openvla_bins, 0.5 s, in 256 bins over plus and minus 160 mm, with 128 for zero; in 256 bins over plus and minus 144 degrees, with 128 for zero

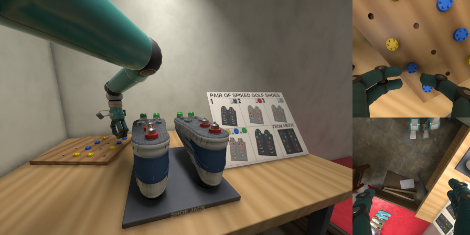R 325 -92 -6, 0 98 19, -69 -14 71, 126, tips 0 -75 146, 12 74 147, -12 74 147. L -283 97 578, 0 98 18, -76 -12 64, 27, tips 0 22 130, 12 -22 131, -12 -21 131. Base. Head 46 11. Camera 256, 0 -98 -19

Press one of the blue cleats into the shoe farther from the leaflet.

128 128 128 128 128 128 255 128 128 128 128 128 128 128 128 128 128 147 132 128 128 128 55 128 128 128 128 128 128 128 128 128 128 128 128 128 128
